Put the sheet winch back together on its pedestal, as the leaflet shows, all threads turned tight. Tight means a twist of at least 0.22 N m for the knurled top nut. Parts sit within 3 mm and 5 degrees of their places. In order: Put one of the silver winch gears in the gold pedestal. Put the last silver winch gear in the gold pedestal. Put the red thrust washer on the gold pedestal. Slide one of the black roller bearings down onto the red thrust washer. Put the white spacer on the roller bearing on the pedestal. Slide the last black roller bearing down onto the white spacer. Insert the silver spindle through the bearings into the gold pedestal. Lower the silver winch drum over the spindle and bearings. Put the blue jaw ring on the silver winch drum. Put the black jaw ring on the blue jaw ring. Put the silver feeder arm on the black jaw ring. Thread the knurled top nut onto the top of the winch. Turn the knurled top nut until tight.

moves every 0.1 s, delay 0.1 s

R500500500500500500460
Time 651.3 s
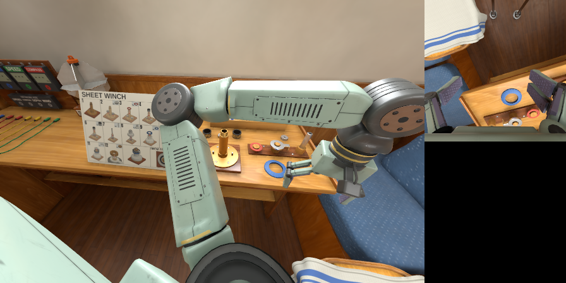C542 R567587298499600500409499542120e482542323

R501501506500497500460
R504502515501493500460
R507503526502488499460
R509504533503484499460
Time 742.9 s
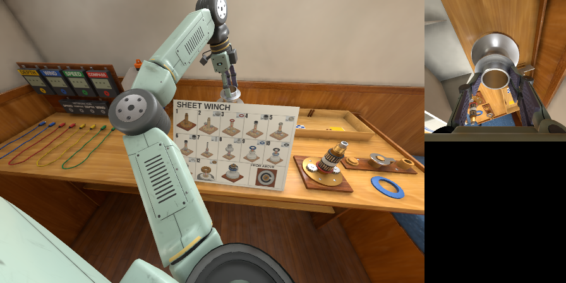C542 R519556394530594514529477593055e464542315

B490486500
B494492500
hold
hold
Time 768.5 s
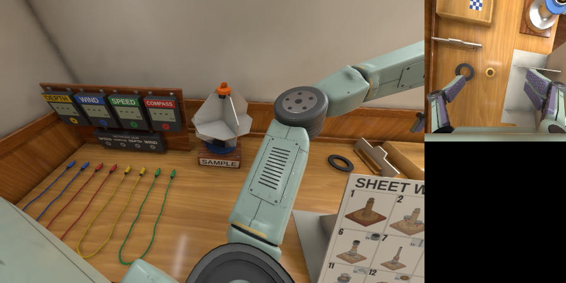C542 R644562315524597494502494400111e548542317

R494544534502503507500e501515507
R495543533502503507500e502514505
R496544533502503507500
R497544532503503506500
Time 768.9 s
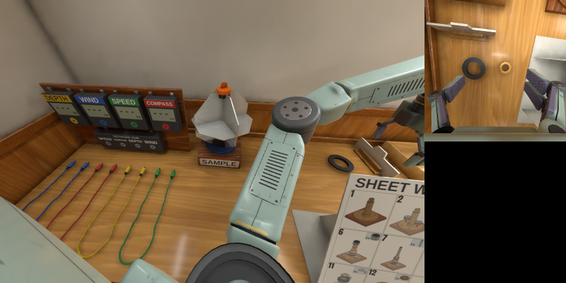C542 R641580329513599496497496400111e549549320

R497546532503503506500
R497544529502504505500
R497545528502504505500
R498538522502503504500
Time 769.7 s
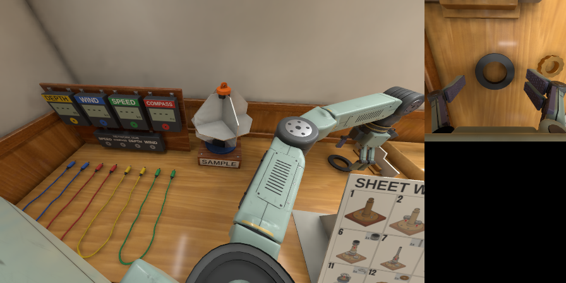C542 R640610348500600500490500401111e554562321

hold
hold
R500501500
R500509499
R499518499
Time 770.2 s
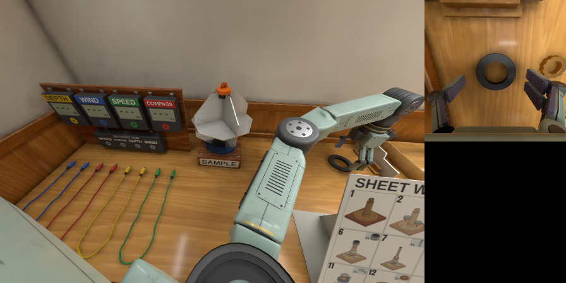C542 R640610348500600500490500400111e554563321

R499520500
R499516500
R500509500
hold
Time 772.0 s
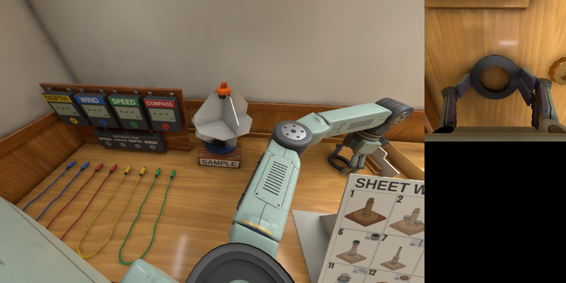C542 R639618348500600500489500401090e553567322

R501463491500500498500
R501458483500500497500
R502455477499500495500
R503454471499500495500
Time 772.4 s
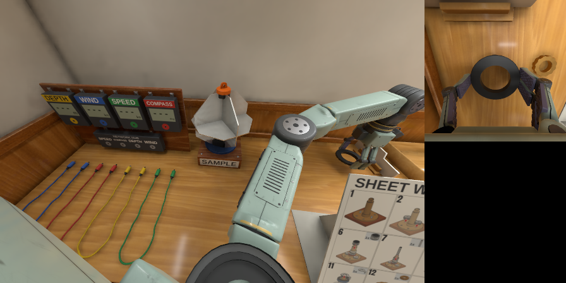C542 R640604344503600500489501401090e552560322

R502454469499500495500
R502454467499500495500
R502455466498500495500
R502455466498500494500
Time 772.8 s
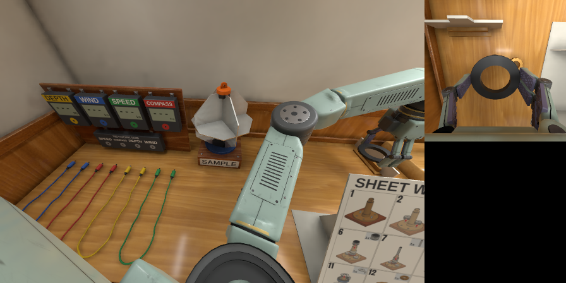C542 R641585332510599499489501401090e549551321

R501455467498500493500
R502454467498500493500
R505454468498501492500
R510454467497502492500
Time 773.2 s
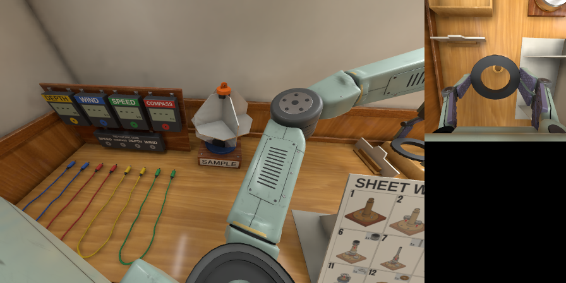C542 R641566318520598497490499401090e546542318

R517458470497502493500
R525460470497502494500
R532464470497502496500
R536470472498502498500
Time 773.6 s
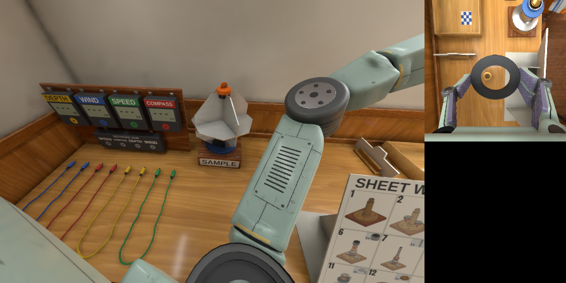C543 R648547304529595492486496401090e552535310

R535478475
R530486478
R528489478500500499500
R527494469501499498500
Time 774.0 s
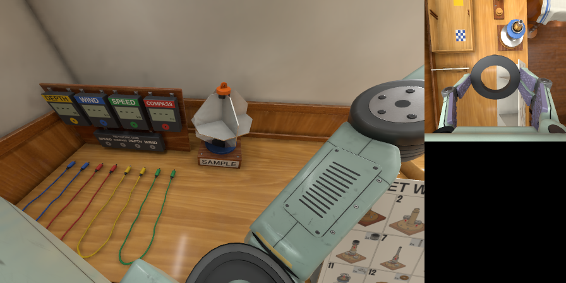C542 R662537293531595489484494401090e568530291

R527500458503498497500
R524506451505497497500
R520510449504497498500
R516517450503498500500
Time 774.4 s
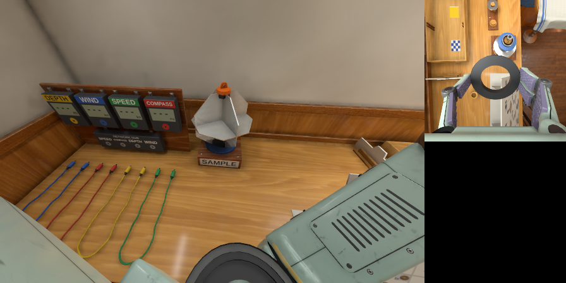C542 R672537277534594493487498401090e577529276

R514523451501499502500
R510531456501499504500
R505535463502499506500
R501531472502499506500
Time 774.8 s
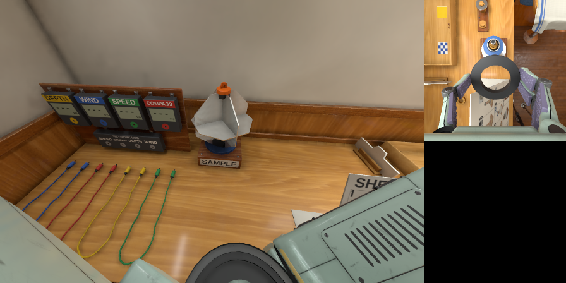C542 R678546257531595497489501401090e581533270

R500521482501499505500
R499511491
R499506496500500502500
hold
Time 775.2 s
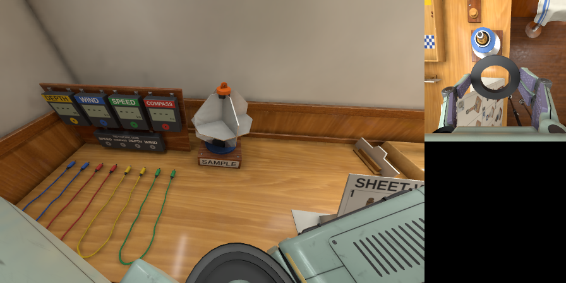C542 R679556248525597500491502400090e584536267

R500500499500500500500
hold
hold
hold
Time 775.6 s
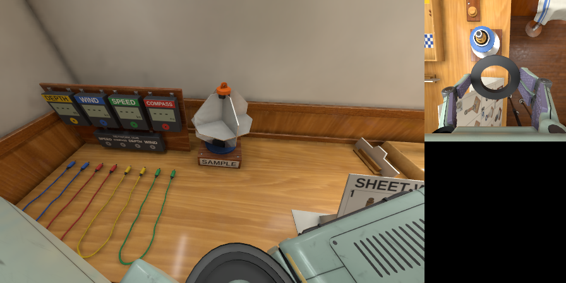C542 R679556248524597500491502400090e585537267

B500499500
B499496500
B499493500
B499490500
B499487500
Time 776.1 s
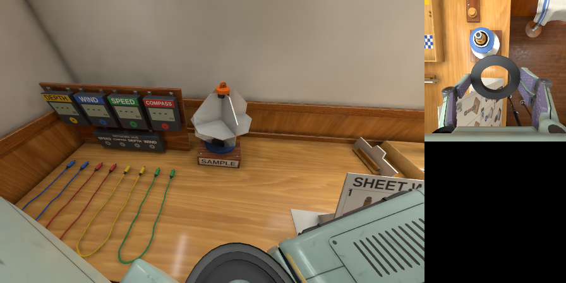C542 R679556248524597500491502400090e585536267

B498485500
B497482500
B497479500
B497476500
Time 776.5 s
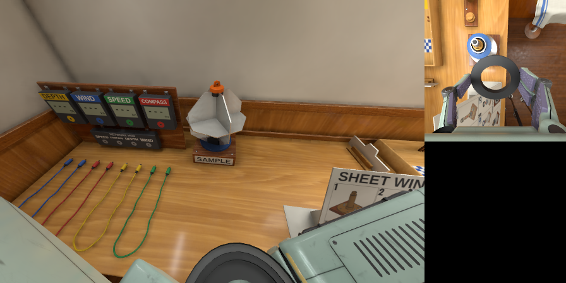C543 R679556248524597500491502400090e585536267

B496474500
B496471499
B496469499
B495466500
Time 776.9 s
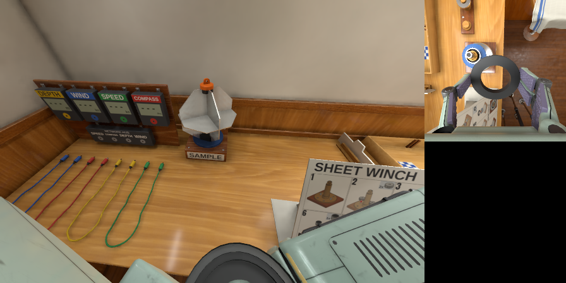C542 R679556248524597500491502400090e585537267

B495465500
B495463500
B495461500
B494459500
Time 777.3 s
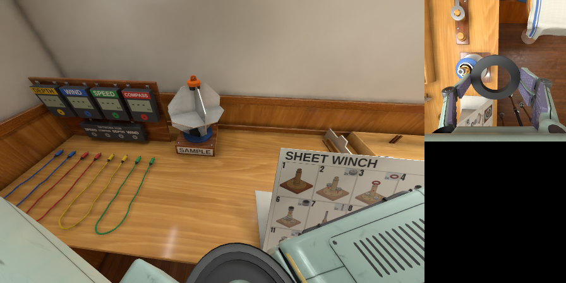C542 R679556248524597500491502400090e585537267

B494458500
B494456499
B494455499
B494455500
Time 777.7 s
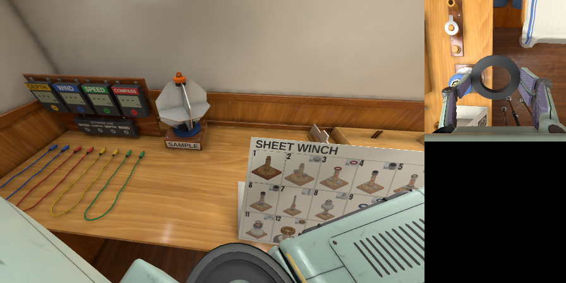C542 R679556248524597500491502400090e585537267

B493454500
B493453500
B494453500
B494452500
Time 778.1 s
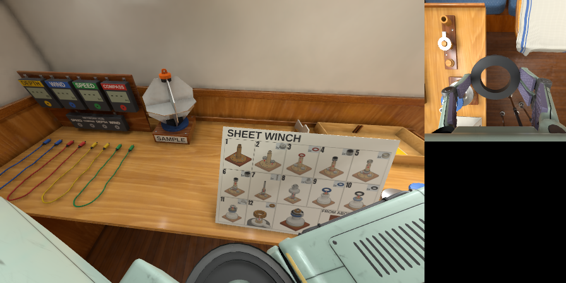C542 R679556248524597500491502400090e585537267

B493452499
B493453499
B494453500
B494454500
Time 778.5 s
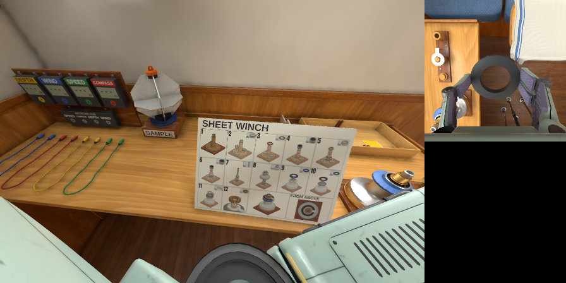C542 R679556248524597500490502400090e585537267

B494456500
B494456500
B494456500
B494458499
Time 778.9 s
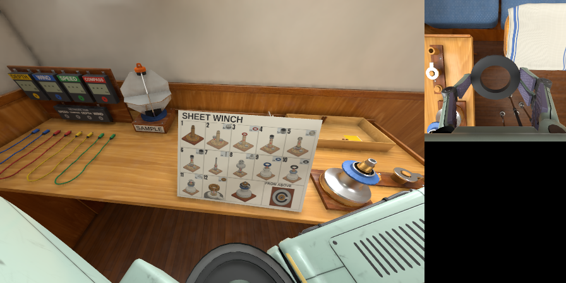C542 R679556248524597500491502400090e585537267

B494460499
B495461500
B495462500
B495464500
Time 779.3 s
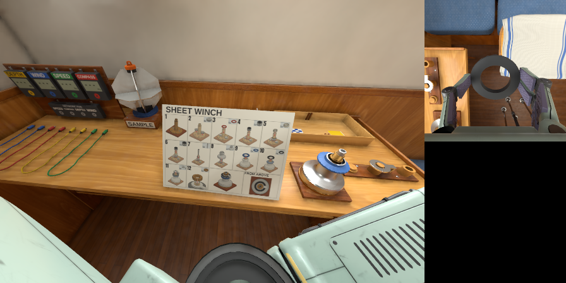C542 R679556248524597500491502400090e586536266

B495467500
B496469500
B496471500
B496474500
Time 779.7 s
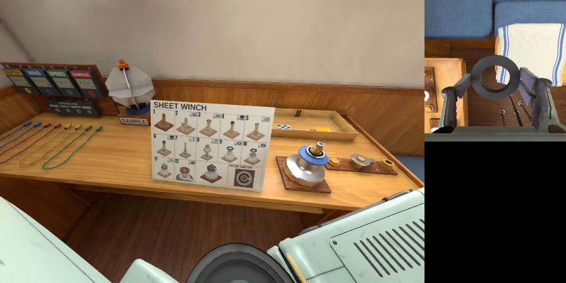C542 R679556248524597500491502400090e585537267

B496476500
B497479499
B498482499
B498484500
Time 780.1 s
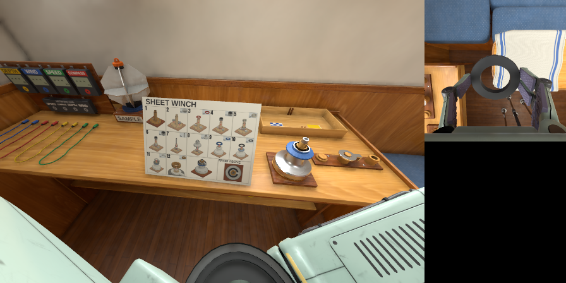C542 R679556248524597500491502400090e585537267

B498487500
B499490500
B499493500
hold
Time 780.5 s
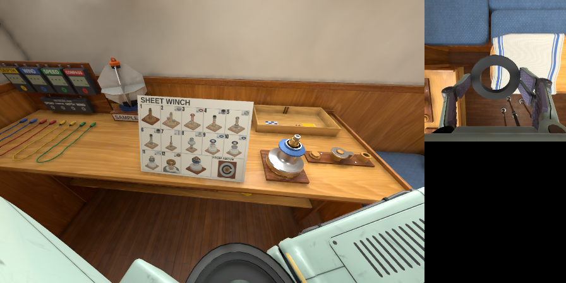C542 R679556248524597500491502400090e585537267

hold
hold
hold
hold
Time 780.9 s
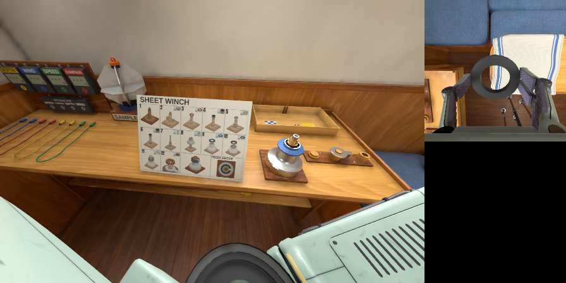C542 R679556248524597500491502400090e585537267

hold
hold
R490504509
R479509519500500501500
R468512531499501502500
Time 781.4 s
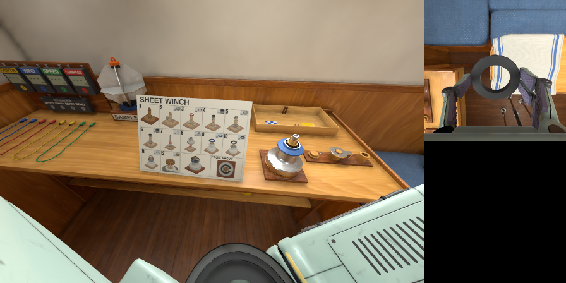C542 R677557249524597500490503400090e583536271

R462513535499501503500
R459512537499500504500
R458511539500500504500
R458509539500500504500
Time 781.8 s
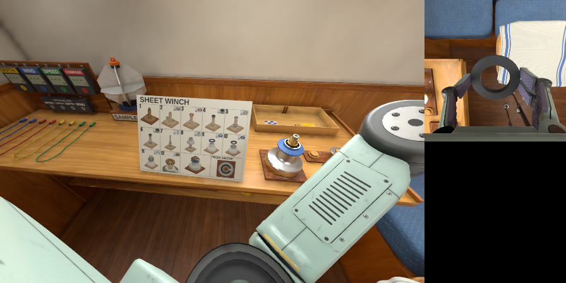C542 R663562262522598500490502401090e571537294

R457508539500500504500
R457507538500500504500
R457507539500500504500
R458506539
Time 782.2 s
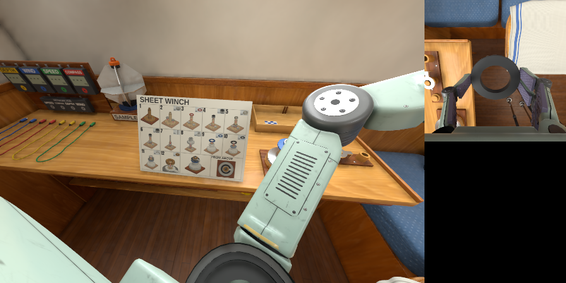C542 R645566278518598500490502401090e556538310

R458506540499500503500
R457507540499500504500
R457507540500500504500
R457507540500500504500e461511518
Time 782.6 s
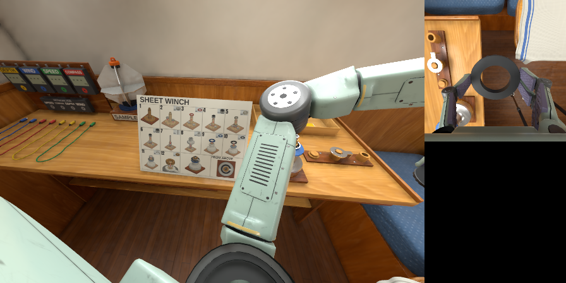C542 R628569295514599499490501401090e538540321

R458506539500500504500e461513516
R459507539
R459506540500499503500
R458505540500499504500
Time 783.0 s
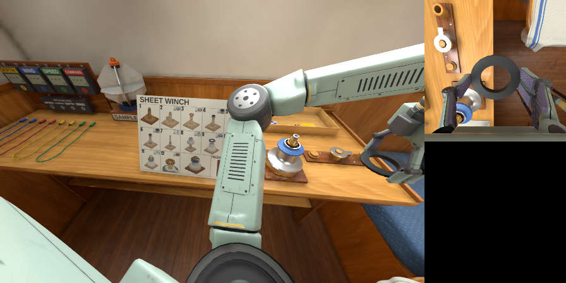C542 R610572311510600500489501401090e522545328

R458503540500500504500
R458501541501500504500e461494498
R460499540501500503500e463490495
R460496540500500503500
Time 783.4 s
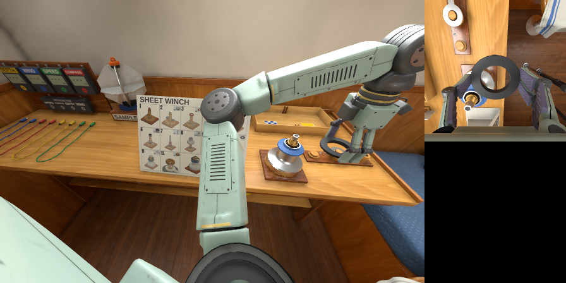C543 R593573328505600500490500401090e506547329

R463496538500500503500
R472499530500499503500
R481502520
R490504510501500502500
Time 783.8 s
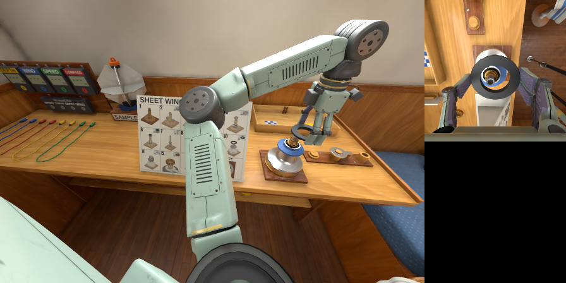C543 R578572343502600499490499400090e495546328

R495504505e495495497
R499503501e496491495
R499502500e496491495
Re497495497
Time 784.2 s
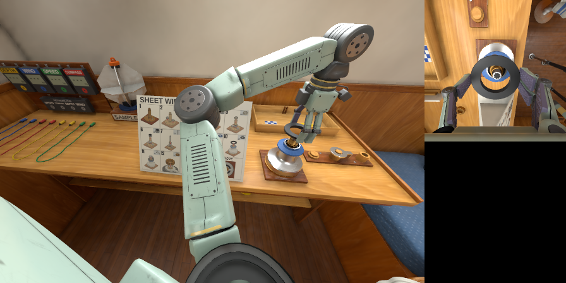C542 R575574346500600500490500400090e492544327

hold
R501500500
hold
hold
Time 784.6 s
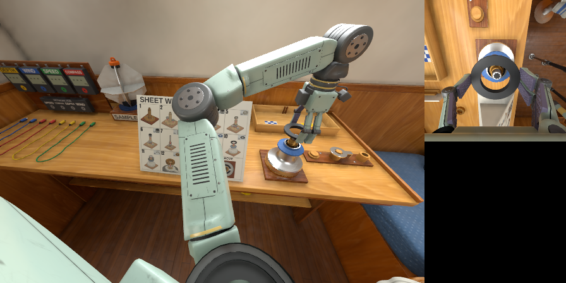C542 R575574346500600500490500400090e492543326

hold
R499506498
R499513497
R499520498
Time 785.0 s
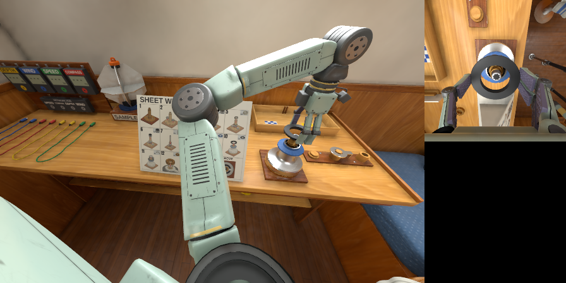C542 R574576346500600500490500400090e491543326

R499522499
R500521500
R500517500500500499500
R500513500
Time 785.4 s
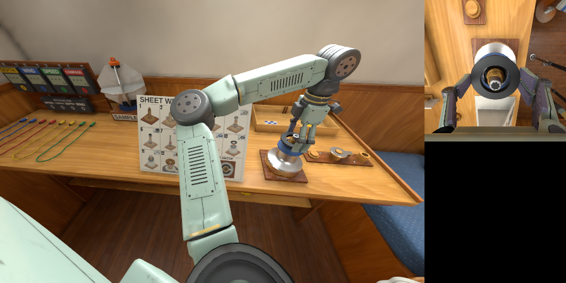C542 R574584345500600500490500400090e489547328

R500511500
hold
R500502500
hold
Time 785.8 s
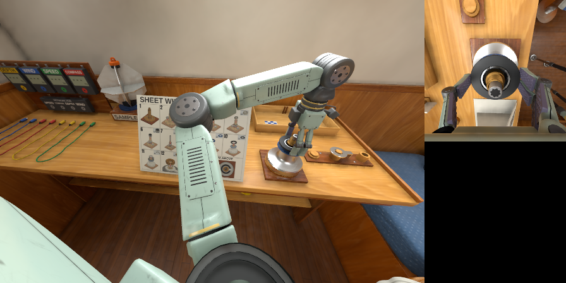C542 R574588345500600500490500400090e488550328

hold
R500501500500500500521
hold
R500500500
hold
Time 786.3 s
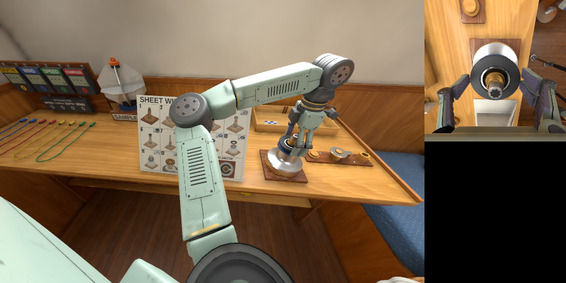C542 R574588345500600500490500400102e488550328

hold
hold
R500494500
R501484500
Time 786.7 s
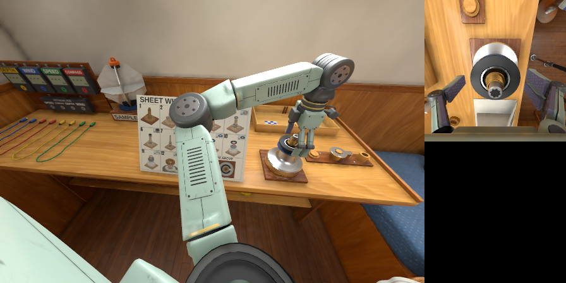C542 R574588345500600500490500400111e488550328

R510479501
R525484504
R539494506
R547504508
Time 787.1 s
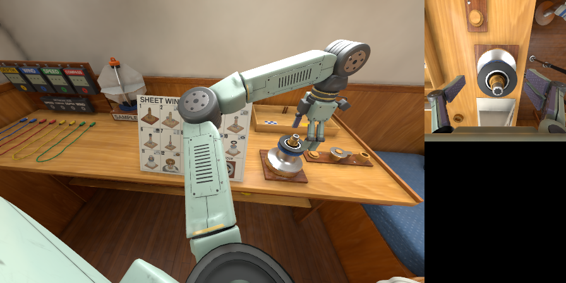C542 R581581346501600500490500400111e494546328

R550510508
R550513508500499500500
R550514508
R550515507
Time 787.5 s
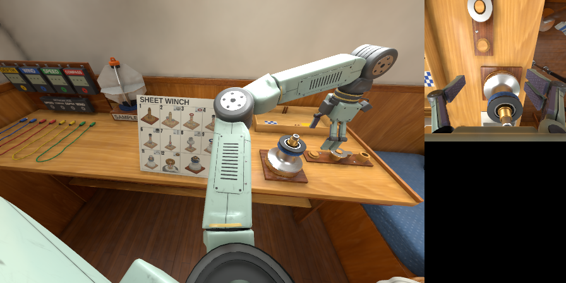C542 R602584350500600499491499400111e515547329

R550517508
R549517508
R549519508
R545521507501500500500
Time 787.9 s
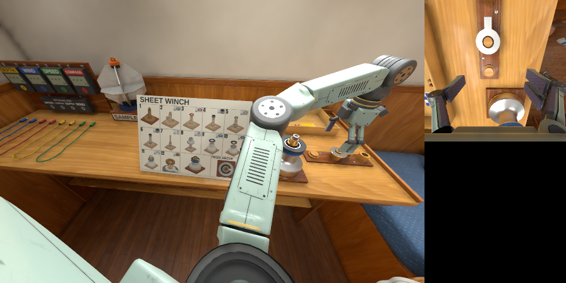C542 R625592353500600499491499400111e542552324

R537521506
R524517504
R514513503
R506507502
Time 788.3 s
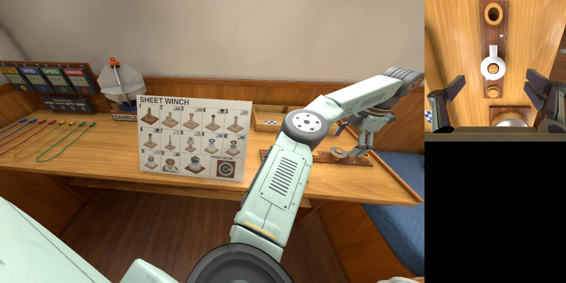C542 R636598355499600499491499400111e555556319

R503503501
hold
hold
hold
R500509501500500500470
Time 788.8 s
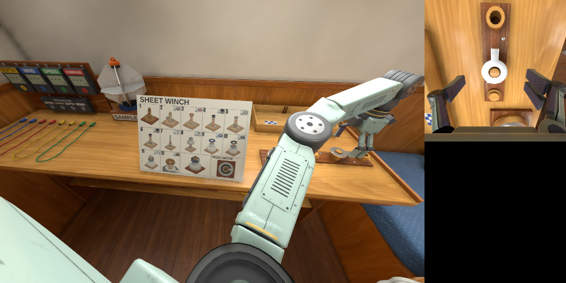C542 R637600355500600500491500400111e557557318

R501517501
R501519501
R500514500
R500508500
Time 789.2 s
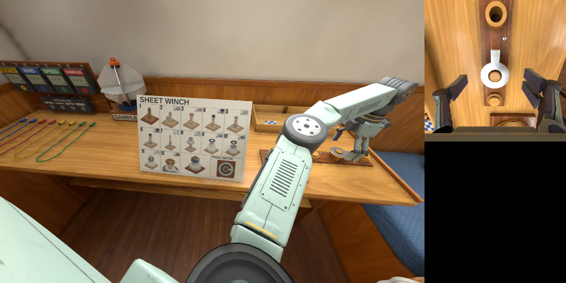C543 R637605355500600500491500400101e556559319

hold
hold
hold
R499499500500500500473
hold
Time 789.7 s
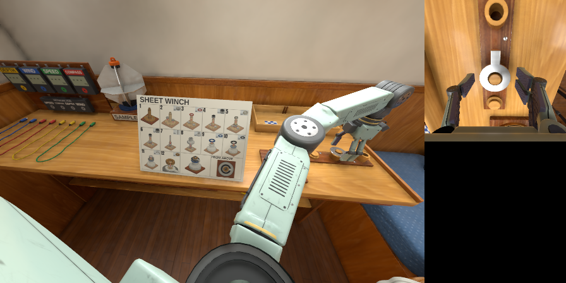C542 R637607355500600500491500400081e556561320

R500500500
hold
hold
hold
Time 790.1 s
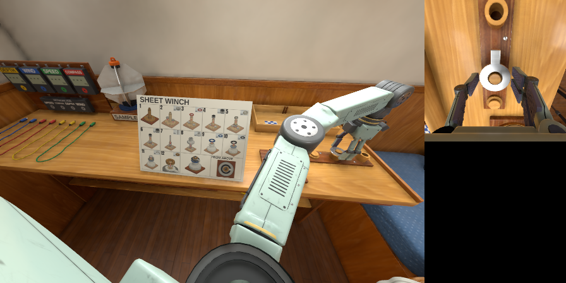C542 R637607355500600500491500400061e556560320

hold
hold
R500498500
R499488500
